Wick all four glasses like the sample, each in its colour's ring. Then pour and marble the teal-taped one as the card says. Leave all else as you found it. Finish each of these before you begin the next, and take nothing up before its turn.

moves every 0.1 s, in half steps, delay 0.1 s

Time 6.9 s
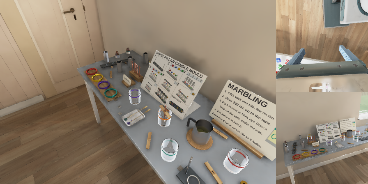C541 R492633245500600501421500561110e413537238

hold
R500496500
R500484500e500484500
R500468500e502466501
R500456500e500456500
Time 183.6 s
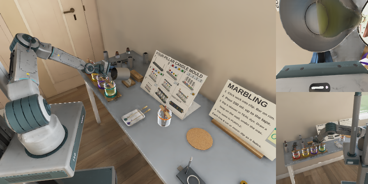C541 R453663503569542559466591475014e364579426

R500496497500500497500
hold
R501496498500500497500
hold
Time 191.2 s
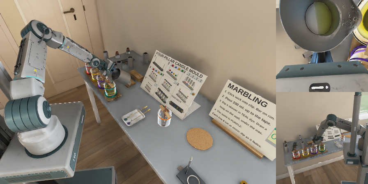C541 R453670503552572547442570458014e383567428

hold
hold
hold
hold
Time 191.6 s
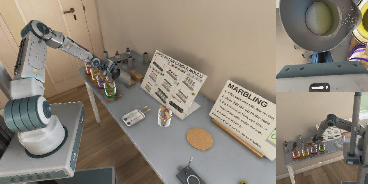C541 R453670503552571547442570458014e383566428

hold
R509496505493500509500
R517494511485500519500
R521492512482500524500
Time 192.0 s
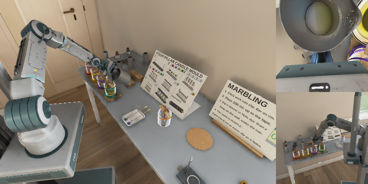C541 R454670504548575545439566456014e384568428

R517490508483498522500
R509476495485490516500
R502458481486480515500
R497446465482466519500
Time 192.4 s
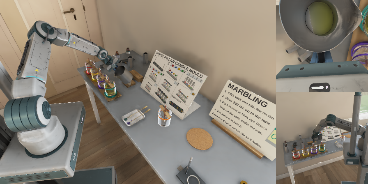C541 R457667505534586537433550446014e392563427

R498440453477456523500e574426464
R500444447473452522500e564442466
R499448443470450520500e551460474
R498448440468450518500e542472479
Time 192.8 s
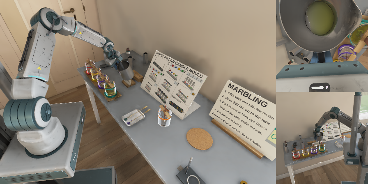C541 R457655495510595529447530421014e406550421

R502448438466450514500e533482483
R504450440469456511500e524486486
R503454444474462508500e514486488
R503464457482474504500
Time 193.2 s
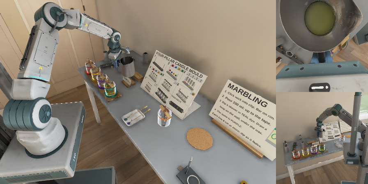C541 R457645483493599508475506403014e411547417

R502476474489484501500
R501490488
hold
hold
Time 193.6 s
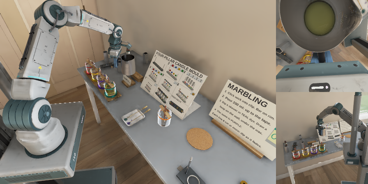C541 R458641478491600501485499401014e412546416

hold
hold
B502500494
B507500483
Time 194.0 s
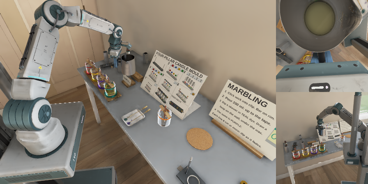C541 R458641478491600501485500401014e412546416

B512500468
R507498498 B516499454
R505498496 B520499444
B524499436
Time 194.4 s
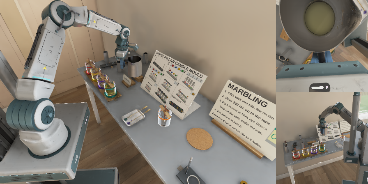C541 R476641471492600502475499403014e428546413

R502498497 B526498430
B528498423
B529498420
B530498421
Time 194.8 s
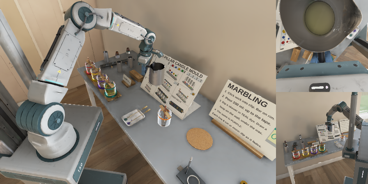C541 R508641452492600503459499409014e447546406

B530498420
B529498423
B527498429
R498496499500500497500 B524498437
